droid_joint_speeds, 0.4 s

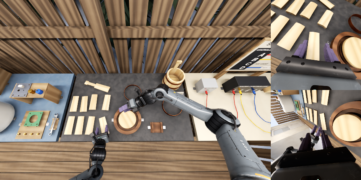R joints 47 26 -74 89 -51 8 -59, 387 79 1016, -22 78 -58, 15 -56 -81, 36. L joints -21 38 -59 108 63 -33 -149, 280 244 877, 72 18 -67, 27 -96 3, 58. Torso joints 684. Base. Head 0 66. Camera 219 0 1714, 41 0 -91, 0 -100 0

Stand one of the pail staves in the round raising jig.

[0.00, 0.00, 0.00, 0.00, 0.00, 0.00, 0.00, 0.62, -0.02, -0.16, 0.02, -0.03, 0.20, -0.09, -0.16, 0.30, 0.000, 0.000, 0.000, 0.000, 0.00, 0.00]
